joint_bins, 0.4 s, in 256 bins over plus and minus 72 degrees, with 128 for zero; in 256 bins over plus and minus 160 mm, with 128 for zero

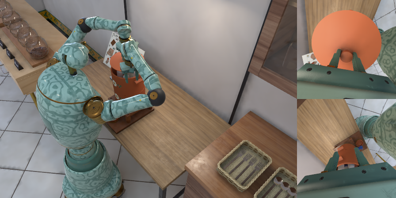R joints 123 42 -69 117 -115 146 136, 353 -170 477, 0 0 -100, -95 32 0, 50. L joints 136 10 -95 81 -96 120 -60, 450 9 484, 0 0 -100, -100 0 0, 35. Torso joints 278. Base. Camera -256 -1067 1429, 44 54 -72, 77 -64 -1

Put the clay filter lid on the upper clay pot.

128 128 128 128 128 128 128 116 127 128 128 129 128 127 129 47 128 128 128 128
